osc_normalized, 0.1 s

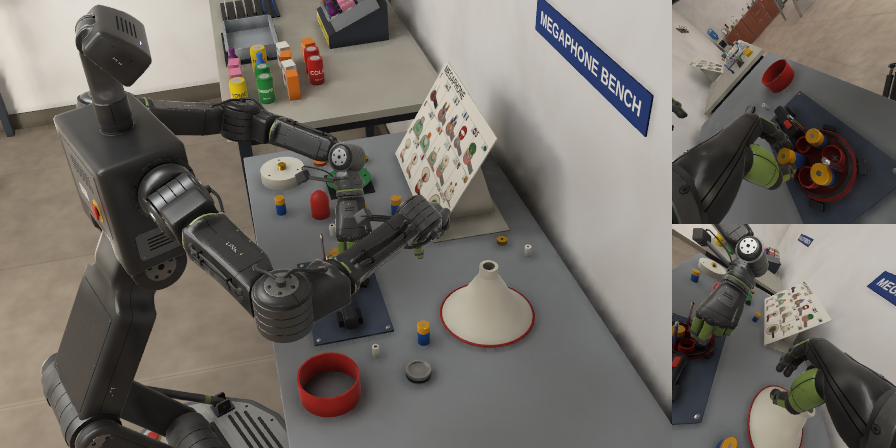R 449 -383 205, 15 15 -98, 70 69 21, 26, tips 16 26 125, 24 67 125, 6 67 126, -10 41 66, -21 39 60. L 394 -190 76, 0 -3 -100, 55 84 -2, 18, tips 15 -29 124, 23 -63 125, 6 -62 125, -10 -43 56, -22 -42 51. Base. Camera -288 -1356 1163, 40 70 -59, 84 -54 -8

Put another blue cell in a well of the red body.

[0.000, 0.000, 0.000, 0.000, 0.000, 0.000, 0.46, 0.000, 0.000, 0.000, 0.000, 0.000, 0.000, 0.000, 0.000, 0.000, 0.000, 0.000, 0.000, 0.000, 0.000, 0.000, 0.003, -0.001, -0.019, 0.000, 0.000, 0.000, 0.93, 0.000, 0.000, 0.000, 0.000, 0.000, 0.000, 0.000, 0.000, 0.000, 0.000, 0.000, 0.000, 0.000, 0.000, 0.000, 0.000, 0.000, 0.000]
